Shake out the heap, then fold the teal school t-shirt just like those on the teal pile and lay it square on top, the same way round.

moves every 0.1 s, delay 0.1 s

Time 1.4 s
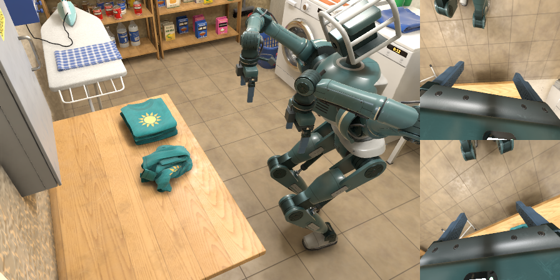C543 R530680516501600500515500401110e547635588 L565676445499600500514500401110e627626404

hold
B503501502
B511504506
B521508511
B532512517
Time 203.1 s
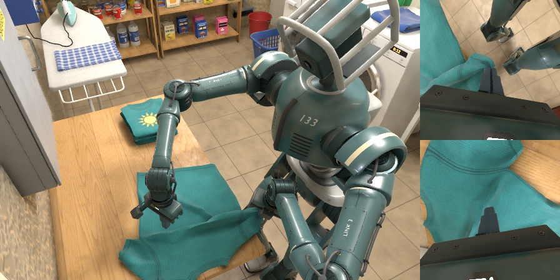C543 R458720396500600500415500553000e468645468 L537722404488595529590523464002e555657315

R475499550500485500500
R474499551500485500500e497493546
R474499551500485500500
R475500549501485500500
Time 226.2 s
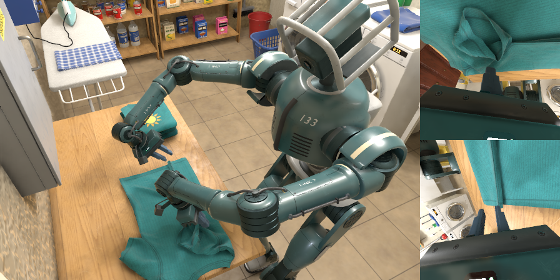C543 R455716464558577527430564468023e468645502 L492719392547588496510499600000e521643350

L496509501
L492506502
L487504501
L484503500
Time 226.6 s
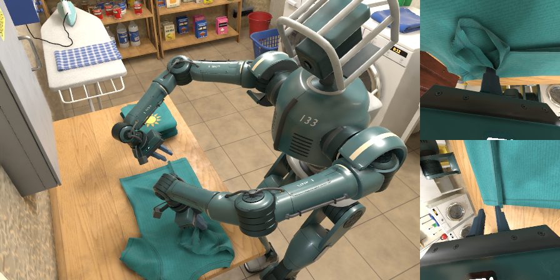C543 R455716464558577527430564468023e468645502 L489722392547588496509499600000e520646354

L483503500499500501500
L483503499
L484503499
L485504499
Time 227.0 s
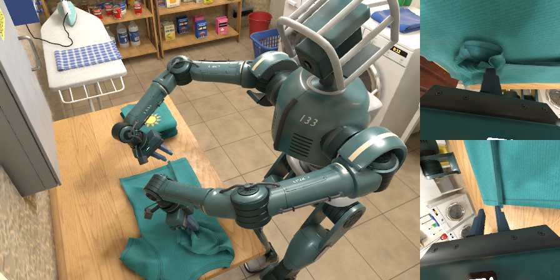C543 R455716464558577527430564468023e468645502 L482723392547588496509500600000e519648359

L486504499
L487504499
L489505500
L491505500
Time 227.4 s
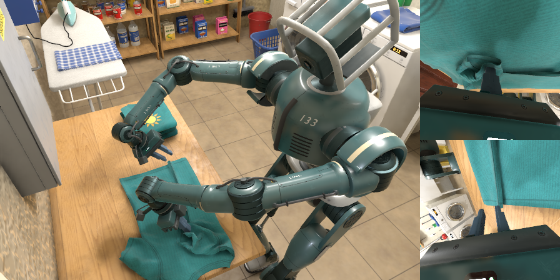C543 R455716464558577527430564468023e468645502 L476725392547588496509500600000e517653368

L491504499
L493504499
L495504500
L495503500
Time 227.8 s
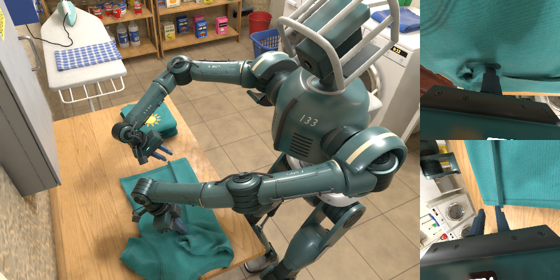C543 R455716464558577527430564468023e468645502 L473726392547588496509500600000e517656375

L495501500500501503500
L496497499501501505500
L496490498502501507500
L497482499502501507500
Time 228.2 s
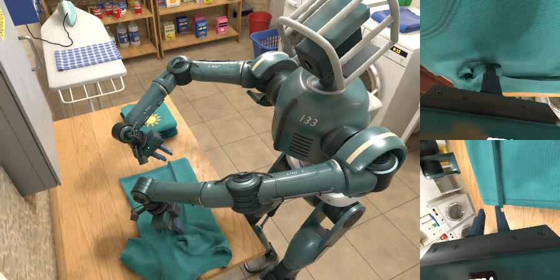C543 R455716464559577527430564468023e468645502 L472725392543590496510499599000e517654373

L497475500501502506500
L498473499501501505500
L499482499501501503500
hold
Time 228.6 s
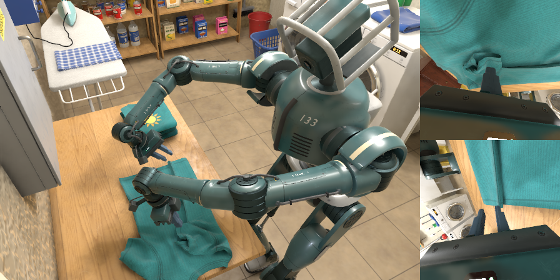C543 R455716464559577527430564468023e468645502 L471714391534594497513499599000e518643361

hold
hold
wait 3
L500501499
hold
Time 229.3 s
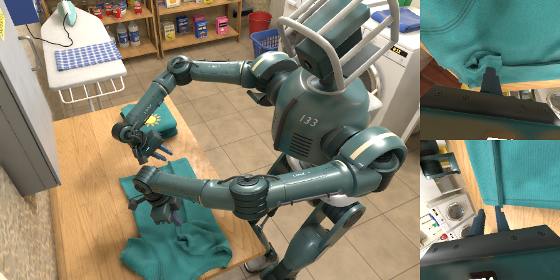C543 R455716464559577527430564468023e468645502 L471714391534594497513499599000e518644361

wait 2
L501500500
R501500499 L502500499 B501498500
R503500497 L502500498 B501497500
R504501496 L503500497e501495495 B502496500
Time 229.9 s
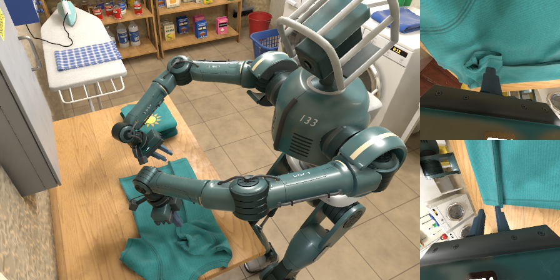C543 R455716464558577527430564468023e468645502 L471715391534594497513499599000e518644361

R505500496 L505500496 B503495499
R506499495 L506499495 B503493499
R506500494 L507500494500499500500 B504491500
R508501493 L509500494 B505490500
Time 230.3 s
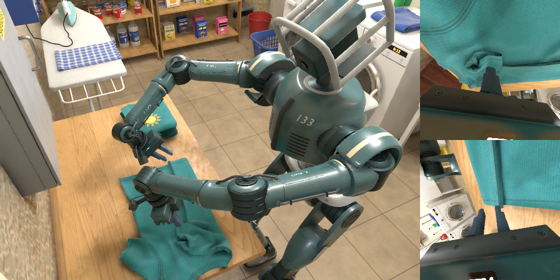C543 R456716464559577527430564468023e466646504 L471715391534594497513499599000e516642360

R509500492e499497497 L509500492 B505490499
R510500491 L510500491 B505489499
R511500491 L512500491 B506488499
R511501490 L512500491 B506487499
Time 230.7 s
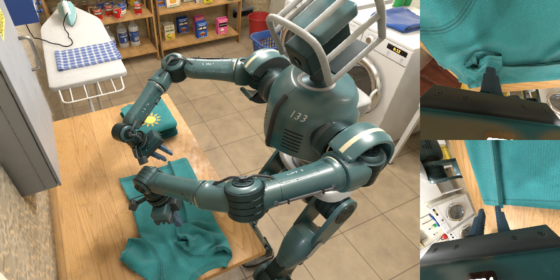C543 R456716463558577527430564468023e461645507 L471715391534594497513499599000e514639356

R511500490 L512500490 B507486499
R512499489 L513500489 B507485500
R513500489500499500500 L513500489 B507485500
R513501489 L513500489 B507485499
